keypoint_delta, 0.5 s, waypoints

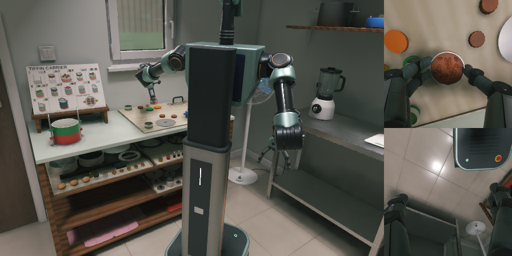R 443 671 1191, 0 100 0, -90 0 44, 126, tips 0 -75 146, 12 74 147, -12 74 147. L -266 545 1858, 20 98 4, 20 0 -98, 46, tips 0 31 145, 12 -32 147, -12 -31 146. Base. Camera 1465, 1 38 93, 100 -3 0

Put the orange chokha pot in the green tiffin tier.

R500500500501500500501500500i500500500m500500500 L477383499494499509509499482t500484496i500514497m500514497 B500500500
